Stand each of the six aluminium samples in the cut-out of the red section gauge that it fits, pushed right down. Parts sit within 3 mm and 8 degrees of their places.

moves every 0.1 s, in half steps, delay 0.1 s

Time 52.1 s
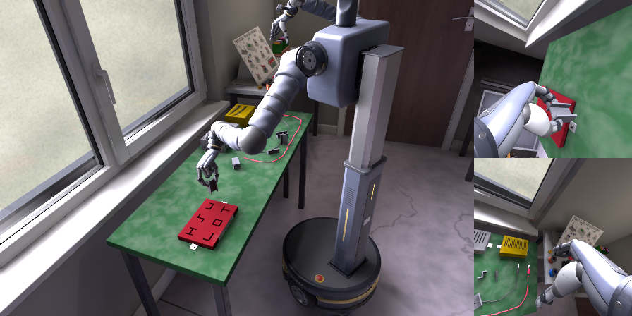C533 R552600678500600500438500578096t515488623i521606624m504606625r487607622l472604602e640583675 L458699507522593470582499557029t515476624i523432625m507432625r490458556l478458551e505630469

L462500395500466500500e509476476
L464500396500468500500e506480481
L464500396499468502500e506488487
L464502396497468501500e502494495
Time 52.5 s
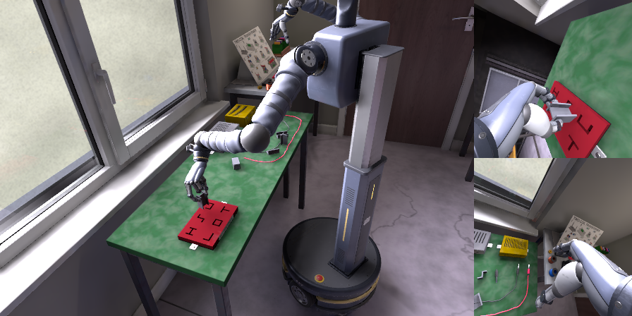C533 R552600678500600500438500578096t515488623i521606624m504606625r487607622l472604602e640584675 L450699484529593476565499576029t515476624i523432625m507432625r490458556l478458551e507625463

L464504400498468499500e497498503
L468506411500472500500e490500507
L472510426499476502500
L483518450499484502500
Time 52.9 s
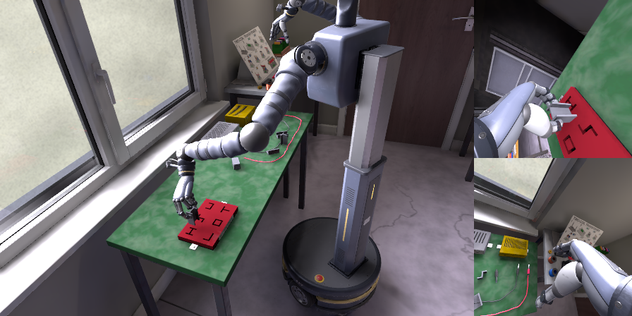C533 R552600678500600500438500578096t515488623i521606624m504606625r487607622l472604602e640583675 L443701463534593484546498589029t515476624i523432625m507432625r490458556l478458551e507624463

L491522476499492502500
L497516492
hold
hold
